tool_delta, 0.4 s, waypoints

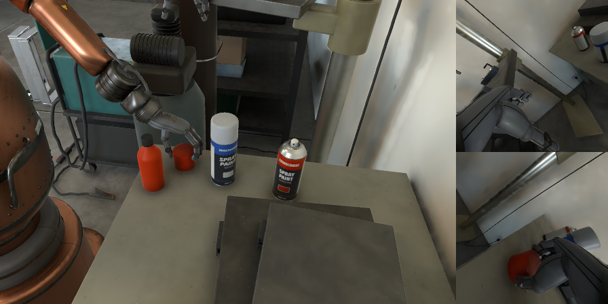R -93 513 603, 12 97 -19, 99 -13 -4, 47, tips 13 13 105, 18 73 106, 3 74 105, -11 70 102. L -101 276 851, 0 100 1, -100 0 1, 81, tips 13 10 103, 18 -89 104, 3 -90 105, -12 -90 102. Camera 1344, 2 64 77, 100 -3 0

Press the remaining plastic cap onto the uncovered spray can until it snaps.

R488510434499501494483t502535488i499476496m500482497r501492499 L495500501500501498500t500500500m500500500r495499499
